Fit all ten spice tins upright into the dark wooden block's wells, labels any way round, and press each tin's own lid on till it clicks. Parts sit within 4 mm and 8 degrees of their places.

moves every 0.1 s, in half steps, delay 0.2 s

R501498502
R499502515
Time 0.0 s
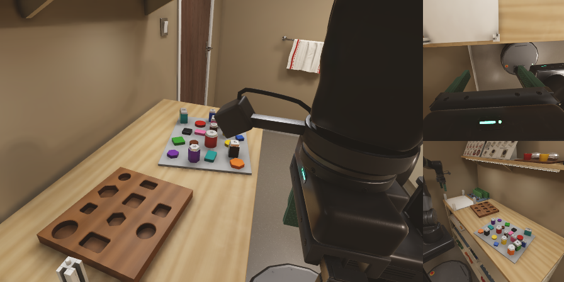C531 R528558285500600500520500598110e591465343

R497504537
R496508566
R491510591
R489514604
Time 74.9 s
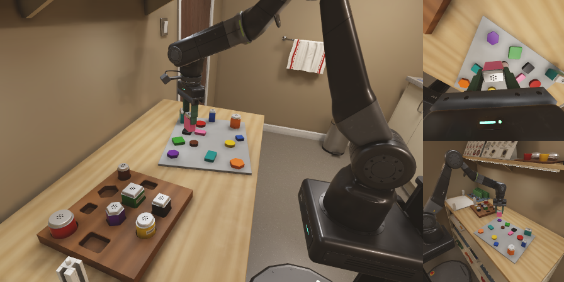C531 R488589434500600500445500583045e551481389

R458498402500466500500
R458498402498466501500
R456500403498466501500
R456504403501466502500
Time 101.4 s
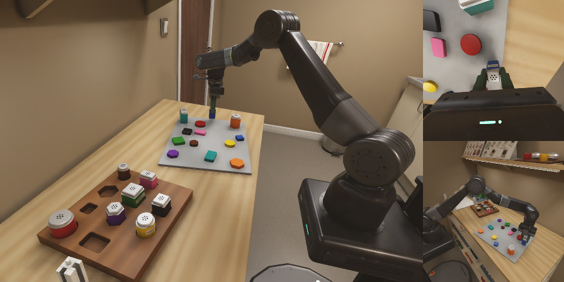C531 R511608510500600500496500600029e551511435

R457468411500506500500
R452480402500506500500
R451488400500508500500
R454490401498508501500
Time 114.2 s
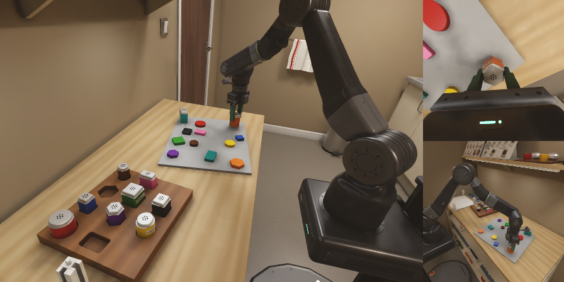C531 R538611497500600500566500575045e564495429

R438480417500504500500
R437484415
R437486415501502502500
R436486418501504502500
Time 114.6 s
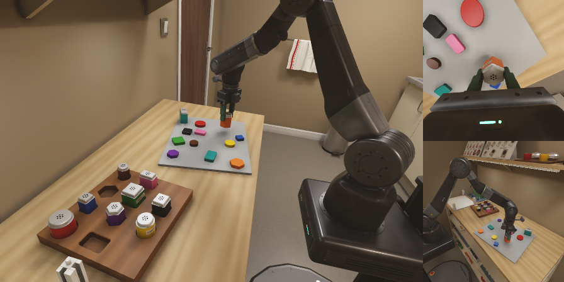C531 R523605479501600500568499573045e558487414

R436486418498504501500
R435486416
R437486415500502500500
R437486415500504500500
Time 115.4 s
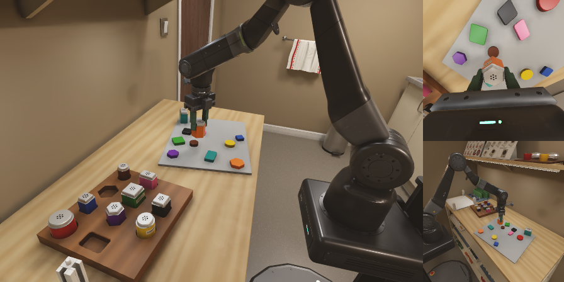C531 R496600444501600500571499570045e550484396

R435486416
R438488417498502501500
R438486417
R436486418500504500500
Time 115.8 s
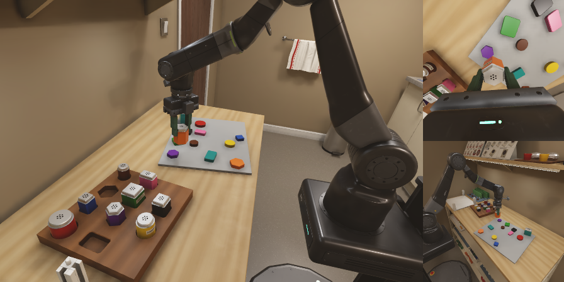C531 R479597424500600500573500569045e544485384

R436486418
R436488418501502502500
R436486418499502503500
R438486419498504501500
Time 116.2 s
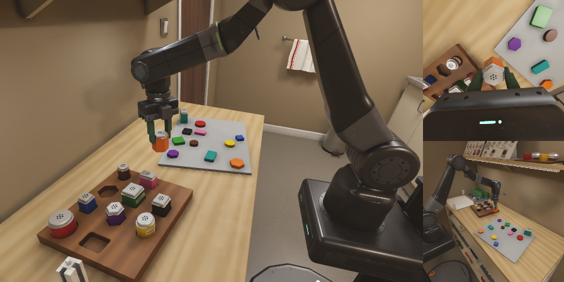C531 R466595408501600500574499567045e539487377

R438490419
R436492418500502500500
R437496421501502502500
R447504433499502503500
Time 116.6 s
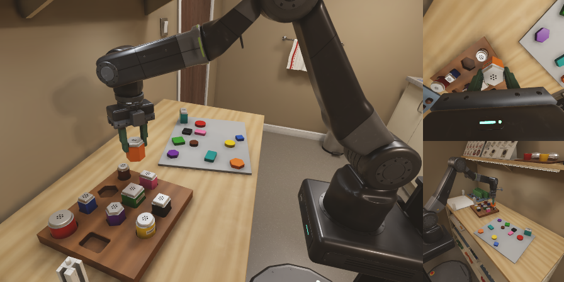C531 R452592389501600500576500566045e532492369

R460512446498502501500
R477520467500502500500
R492522488
R499512498
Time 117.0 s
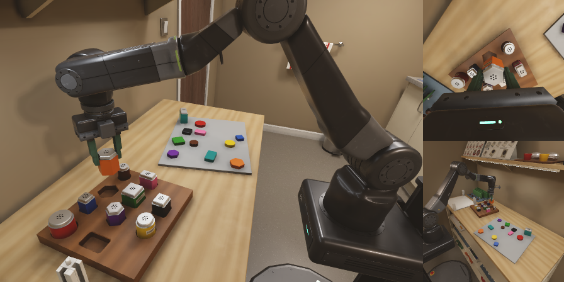C531 R440593374500600500577500564045e525500361

R503502501
hold
hold
hold
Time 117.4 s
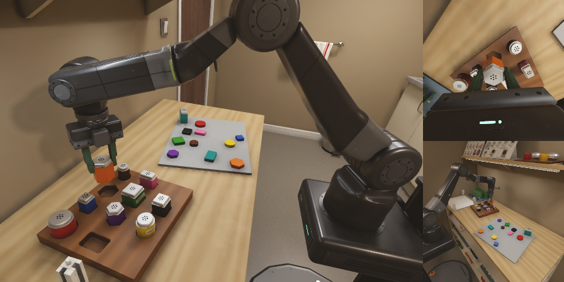C531 R438597372500600500577500564045e523502360

hold
R503498503
R504498505
hold
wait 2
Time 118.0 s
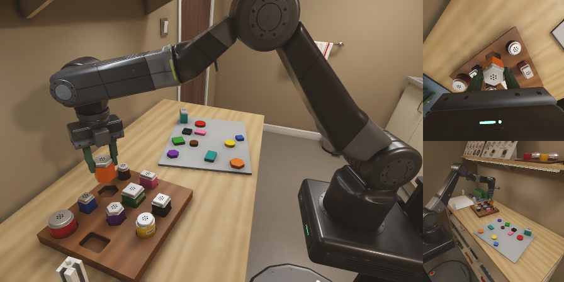C531 R438597373500600500577500564045e523502360

R502516499
R500536500
R500550500
R503550501
R503542501
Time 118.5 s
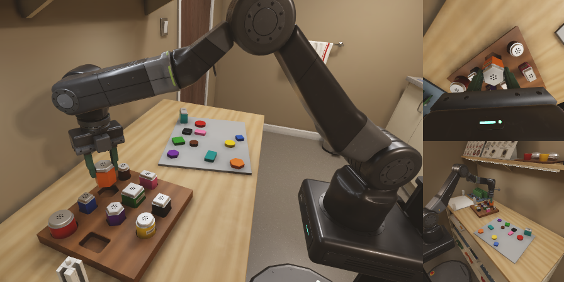C531 R438602373500600500577500564045e522504360

R503532501
R502524499
R502520499
R502512499
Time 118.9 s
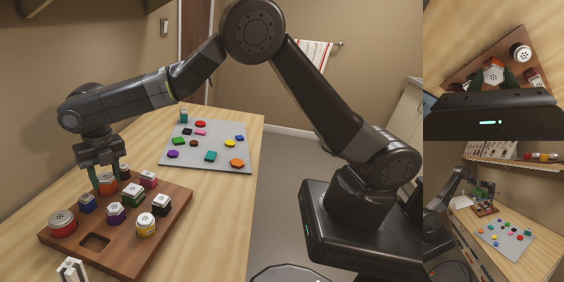C531 R438611373500600500577500564045e519508360

hold
hold
R503500501500500500511
hold
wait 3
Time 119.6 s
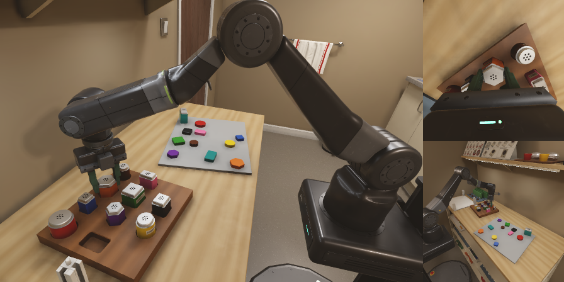C531 R438613373500600500577500564045e518509360

hold
hold
hold
R502476499
R503456501
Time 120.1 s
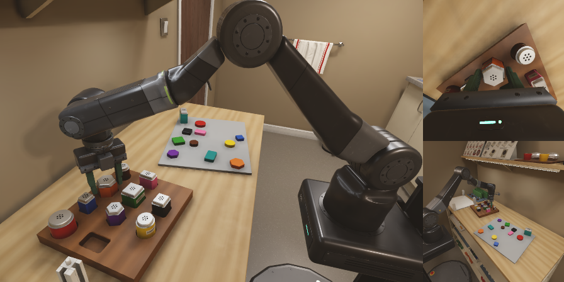C531 R438614373500600500577500564056e518509360

R505442509
R507438523500502500500
R516446550500506500500
R525462578500510500500
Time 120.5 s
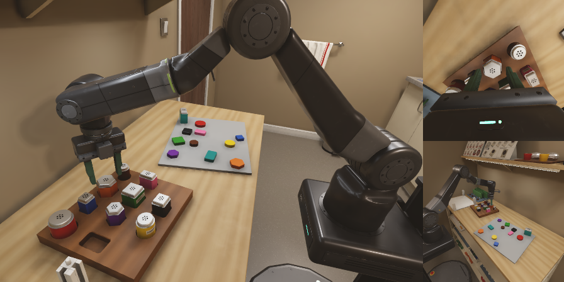C531 R439604374500600500577500564056e521506361

R530478595500510500500
R532486599500510500495
R532494601500510500500
R530496602500512500500
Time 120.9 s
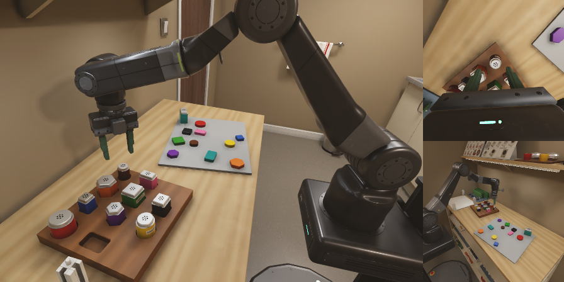C531 R444597391500600500581500558056e525500368

R532498601500512500500
R532498601500510500500
R532498599500510500500
R532498599502510499500
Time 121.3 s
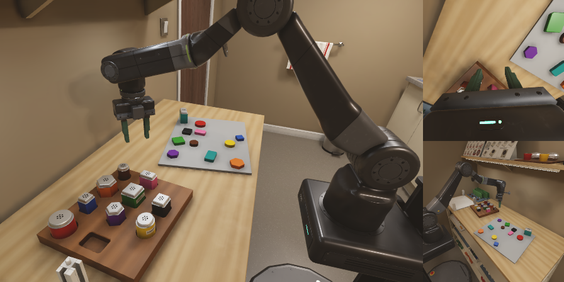C531 R450596414500600500586500551051e528499380

R532498599502510499500
R532498599500512500500
R532498601500512500500
R530498602503510501500
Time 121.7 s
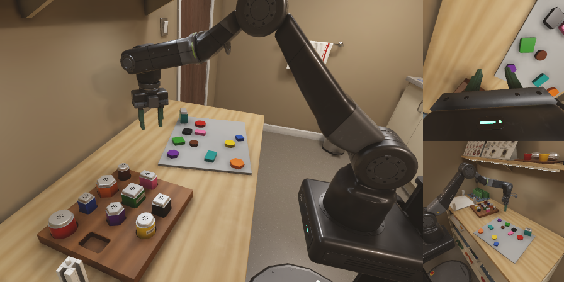C531 R457596436500600500590500544051e530500391

R532498599502510499500
R531496597500510500500
R531498597500512500500
R532498599500512500500
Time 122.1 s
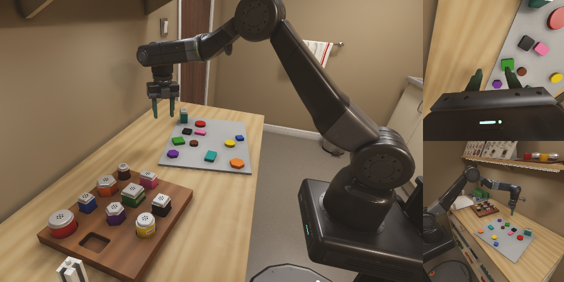C531 R464596459500600500593500537051e531504403

R532498599502510499500
R532500599503510501500
R531502597501510502500
R530506593500510500500
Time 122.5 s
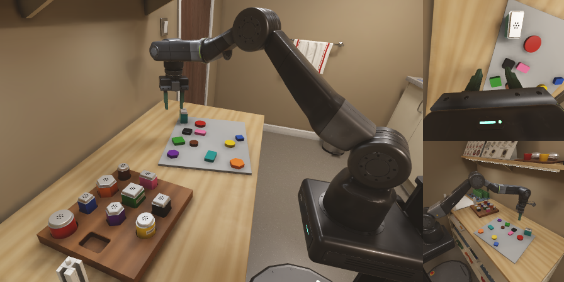C531 R470596482500600500596500529051e533511416

R526514582502510499500
R521520565502508499500
R513522536
R506522513
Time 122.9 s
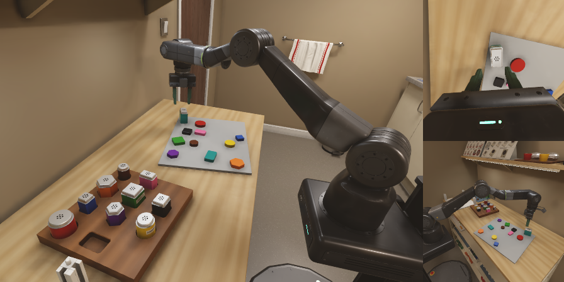C531 R477599501500600500598500521051e533524428

R503512501
hold
hold
hold
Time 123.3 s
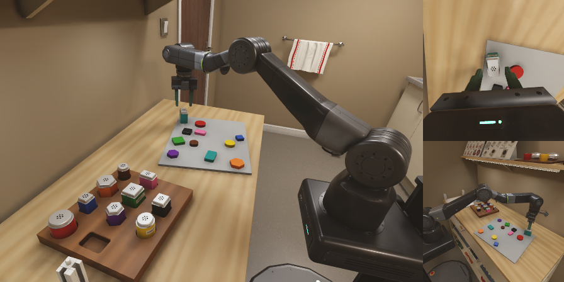C531 R478603505500600500598500520051e533529432

R501498496
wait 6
R501498496
hold
hold
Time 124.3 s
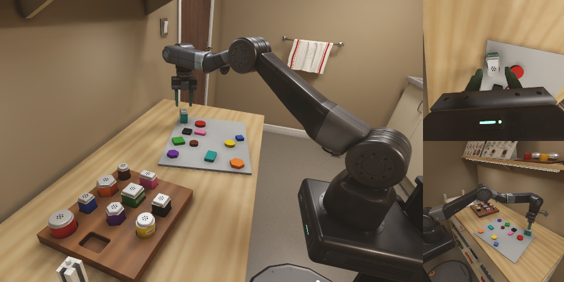C531 R477603505500600500598500520051e533529432

hold
R503512495
R502526493
R502536493
R503538497
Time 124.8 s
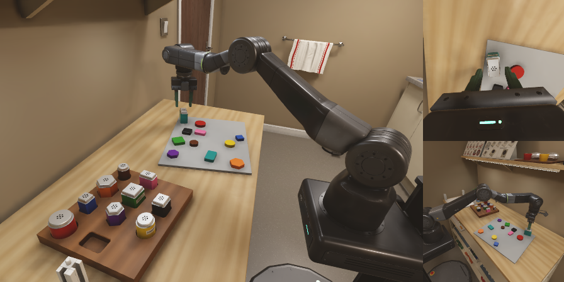C531 R477604505500600500598500520051e533529432

R503532497
R501522497
R501510497
hold
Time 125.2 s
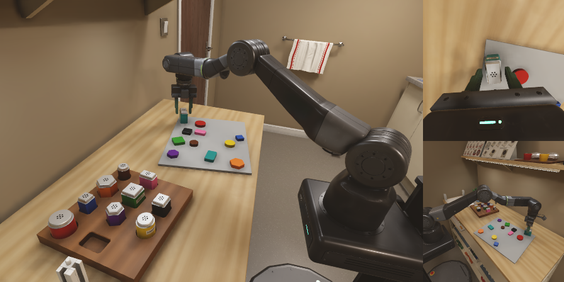C531 R478612504500600500598500520051e532531432

hold
R501496497500502500471
hold
hold
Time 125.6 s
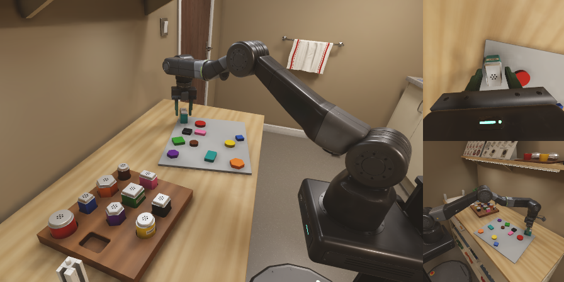C531 R478614504500600500598500520051e532532432

hold
hold
hold
hold
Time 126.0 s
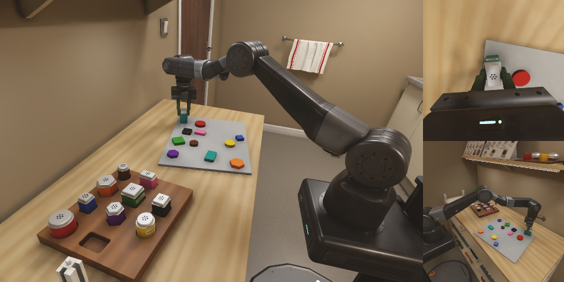C531 R477614504500600500598500519033e532532432

hold
R501478497
R503456495
R499442477501496502500
R494442454500492500500
R489450426500488500500
R485464406500484500500
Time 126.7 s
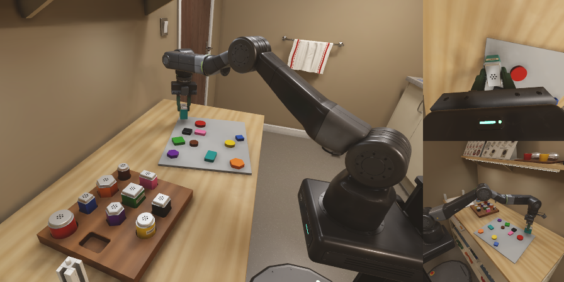C531 R477607502500600500598500521033e533527431

R484474398500482500500
R484482396500482500500
R484484396500484500500
R483486394500484500500
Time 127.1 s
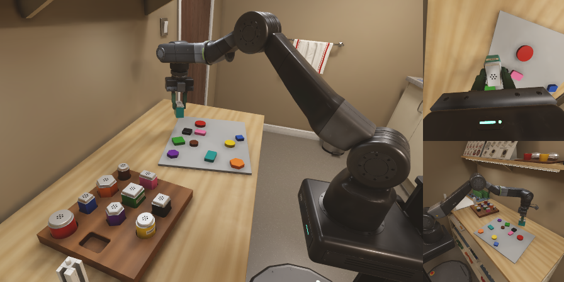C531 R473598481500600500594500533033e534508415

R483486394500482500500
R483486394497482499500
R484486396498482501500
R484488396500482500500
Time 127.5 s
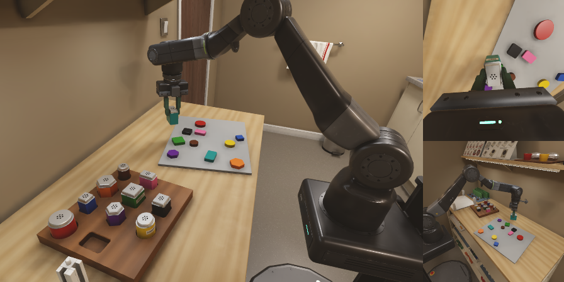C531 R470596461500600501590500544033e535500405

R483488394500484500500
R483488394500484500500
R484486396500482500500
R484486396498482501500
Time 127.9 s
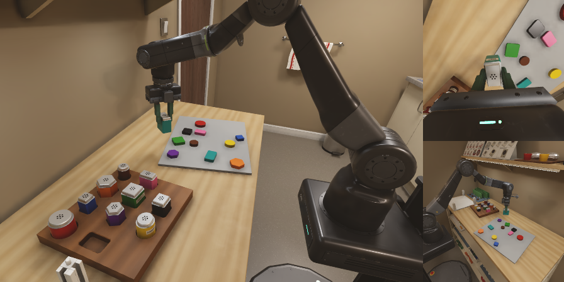C531 R466593438500600500583500555033e536494392

R482486397498484501500
R484488396500484500500
R484488396500482500500
R484488398500482500500
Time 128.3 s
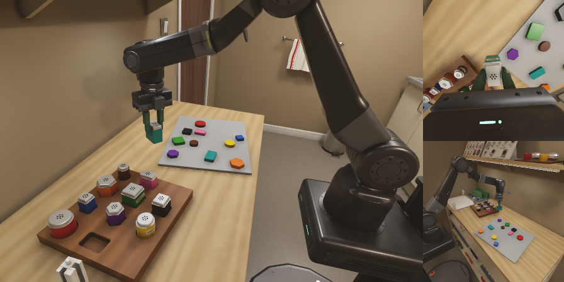C531 R461591415500600500575500566033e537490381

R484488398498482501500
R484488398498482501500
R482486397500482500500
R482486397500484500500
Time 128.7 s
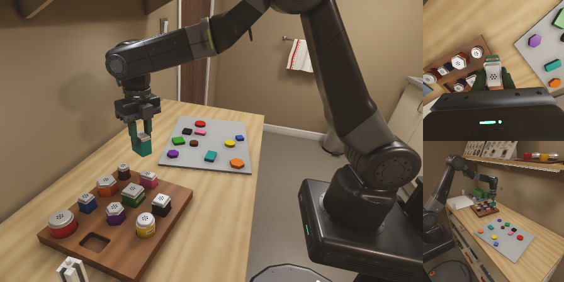C531 R457589392500600500565500576033e537488369

R484488398500484500500
R484488398498482501500
R484490398498482501500
R484492398500482500500
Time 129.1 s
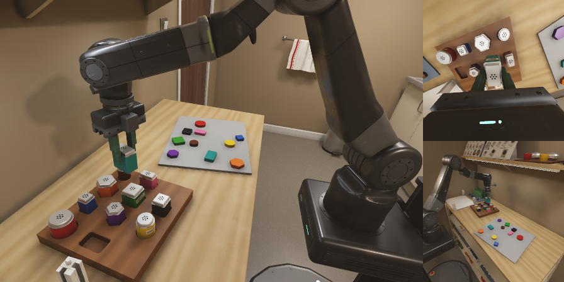C531 R453586366500600501553499585033e537489356

R483494400500482500500
R484498404498484501500
R487508420498488501500
R492518442500490500500
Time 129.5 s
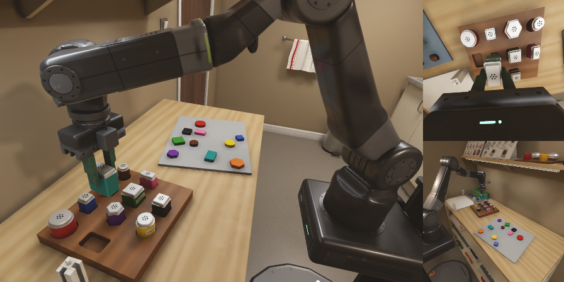C531 R449584346500600501543499590033e535491348

R497534470
R499544492498498501500
R503542501
R503530503
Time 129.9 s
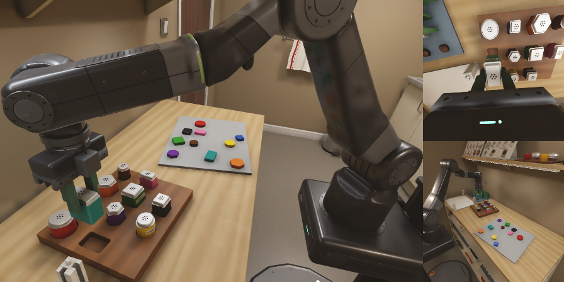C531 R446590332500600501536499593033e531497341

R503514501
hold
hold
hold
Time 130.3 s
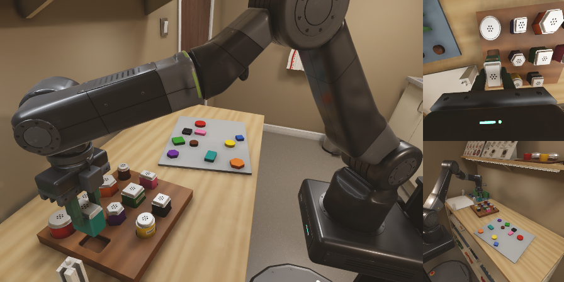C531 R446596332500600500536500593033e530498341

hold
R503498503
R504498505
hold
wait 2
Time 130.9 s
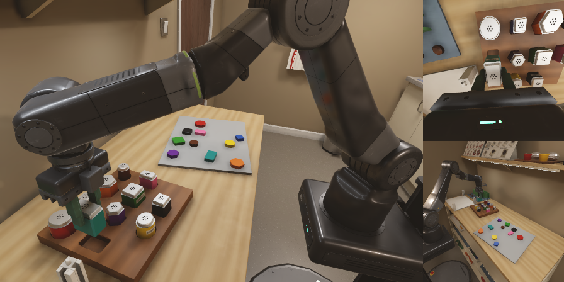C531 R446596333500600500536500593033e530498341

R501518504
R501538504
R501548502
R501548502
R503542501
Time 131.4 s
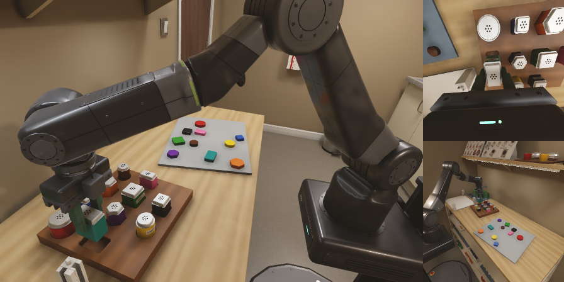C531 R446604333500600500536500593033e528501340

R503532501
R503526501
R503520501
R503510501
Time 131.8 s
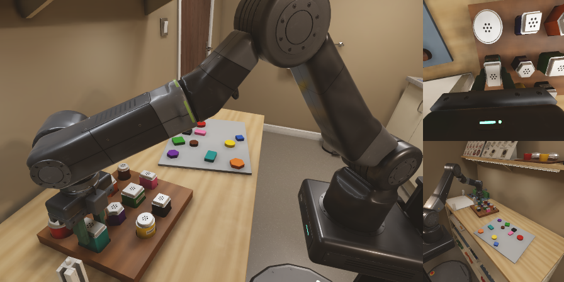C531 R446611333500600500536500593033e525504340

hold
hold
R503500501500500500511
hold
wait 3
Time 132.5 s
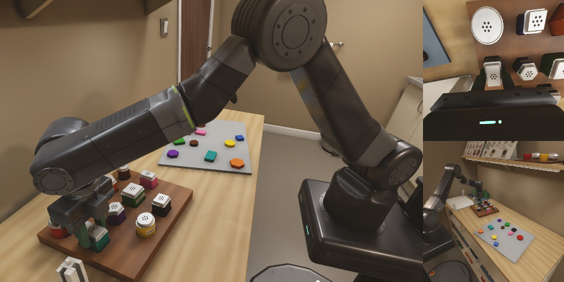C531 R446613333500600500535500593033e524505339

hold
hold
hold
R501476502
R501452502
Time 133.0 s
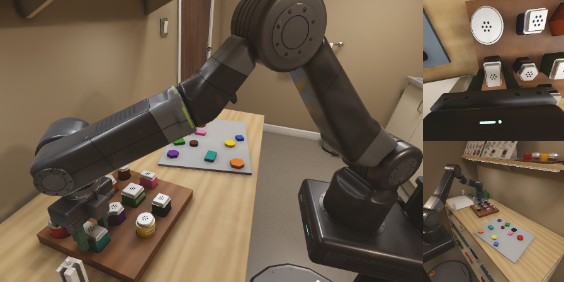C531 R446614333500600500535500593044e524505339

R503428501
R505416503
R510422512
R517440526500498500500
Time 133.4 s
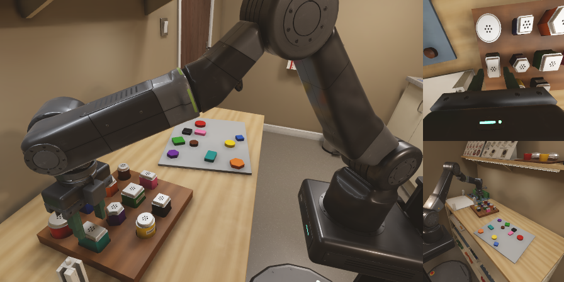C531 R446600333500600500535500593044e529499341

R534462552
R549480575500498500531
R557496587500498500500
R560506590500498500500
